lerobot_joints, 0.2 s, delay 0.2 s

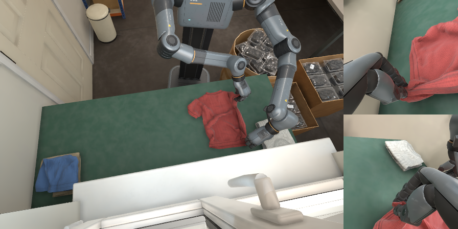R joints 80 10 -95 94 37 -59 80, 438 249 74, 0 -1 -100, 77 64 -1, 0, tips 15 33 122, 23 46 123, 6 47 125, -13 48 121. L joints 49 51 -45 66 92 -55 -45, 697 286 64, 6 1 -100, -60 80 -2, 0, tips 15 -38 124, 24 -51 125, 6 -47 125, -13 -48 121. Torso joints 644. Base. Camera 952 -111 974, -38 -2 -93, -8 100 1
{"right_j1.pos": 80.3, "right_j2.pos": 9.6, "right_j3.pos": -95.2, "right_j4.pos": 94.0, "right_j5.pos": 37.3, "right_j6.pos": -58.8, "right_j7.pos": 80.5, "right_grip.pos": 0, "right_thumb_x.pos": 15.1, "right_thumb_y.pos": 32.5, "right_thumb_z.pos": 121.9, "right_index_x.pos": 23.4, "right_index_y.pos": 46.1, "right_index_z.pos": 123.4, "right_middle_x.pos": 5.6, "right_middle_y.pos": 47.3, "right_middle_z.pos": 124.7, "right_ring_x.pos": -12.6, "right_ring_y.pos": 47.7, "right_ring_z.pos": 120.7, "left_j1.pos": 48.7, "left_j2.pos": 50.8, "left_j3.pos": -44.7, "left_j4.pos": 66.3, "left_j5.pos": 91.8, "left_j6.pos": -54.7, "left_j7.pos": -44.5, "left_grip.pos": 0, "left_thumb_x.pos": 14.9, "left_thumb_y.pos": -37.9, "left_thumb_z.pos": 124.2, "left_index_x.pos": 23.8, "left_index_y.pos": -50.7, "left_index_z.pos": 125.0, "left_middle_x.pos": 5.6, "left_middle_y.pos": -47.5, "left_middle_z.pos": 125.1, "left_ring_x.pos": -12.6, "left_ring_y.pos": -48.0, "left_ring_z.pos": 121.2, "t1.pos": 644.3, "forward.pos": 0.0, "left.pos": 0.0, "turn_left.pos": 0.0}

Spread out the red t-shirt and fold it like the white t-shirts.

{"right_j1.pos": 79.7, "right_j2.pos": 16.9, "right_j3.pos": -95.9, "right_j4.pos": 99.7, "right_j5.pos": 36.9, "right_j6.pos": -54.9, "right_j7.pos": 76.6, "right_grip.pos": 0, "right_thumb_x.pos": 21.1, "right_thumb_y.pos": 63.2, "right_thumb_z.pos": 107.6, "right_index_x.pos": 22.3, "right_index_y.pos": 27.2, "right_index_z.pos": 113.0, "right_middle_x.pos": 5.6, "right_middle_y.pos": 36.6, "right_middle_z.pos": 118.6, "right_ring_x.pos": -12.2, "right_ring_y.pos": 48.0, "right_ring_z.pos": 121.4, "left_j1.pos": 50.7, "left_j2.pos": 47.9, "left_j3.pos": -45.2, "left_j4.pos": 63.5, "left_j5.pos": 91.7, "left_j6.pos": -56.0, "left_j7.pos": -45.9, "left_grip.pos": 0, "left_thumb_x.pos": 22.4, "left_thumb_y.pos": -77.2, "left_thumb_z.pos": 103.4, "left_index_x.pos": 21.9, "left_index_y.pos": -26.6, "left_index_z.pos": 113.2, "left_middle_x.pos": 5.6, "left_middle_y.pos": -35.9, "left_middle_z.pos": 118.2, "left_ring_x.pos": -13.1, "left_ring_y.pos": -48.3, "left_ring_z.pos": 121.1, "t1.pos": 644.7, "forward.pos": 0.0, "left.pos": 0.0, "turn_left.pos": 0.0}
